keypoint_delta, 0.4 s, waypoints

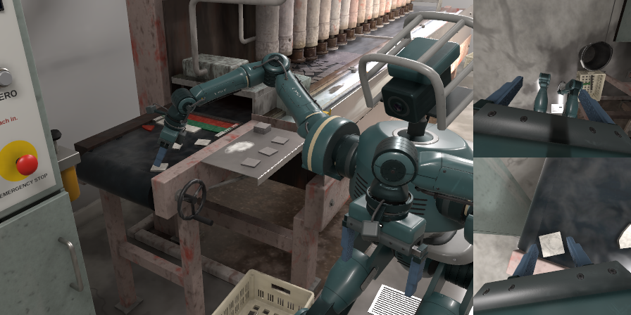R -253 596 1216, -43 90 4, 8 -1 100, 57. L 230 503 574, 0 100 0, -68 0 73, 110. Base. Camera 1433, -1 44 90, 100 2 0

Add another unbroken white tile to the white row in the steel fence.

R490521500502500499502501499 L500500500
